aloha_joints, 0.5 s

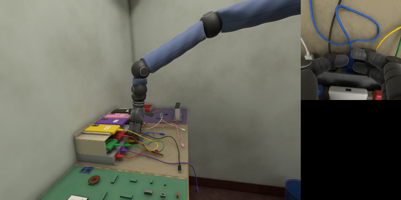R joints 88 17 -120 70 -56 1 40, 941 -97 825, 15 1 -99, -29 96 -4, 5, tips 0 -16 159, 15 9 161, -15 15 160. Torso joints 813. Base. Camera 495 499 1200, 49 -84 -23, -87 -49 -5
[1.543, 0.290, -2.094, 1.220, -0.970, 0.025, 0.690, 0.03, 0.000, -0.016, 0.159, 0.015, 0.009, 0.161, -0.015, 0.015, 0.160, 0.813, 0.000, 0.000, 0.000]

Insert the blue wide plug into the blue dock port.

[1.544, 0.264, -2.104, 1.197, -0.993, 0.008, 0.691, 0.00, 0.000, 0.004, 0.146, 0.015, -0.009, 0.150, -0.015, -0.001, 0.151, 0.812, 0.000, 0.000, -0.001]
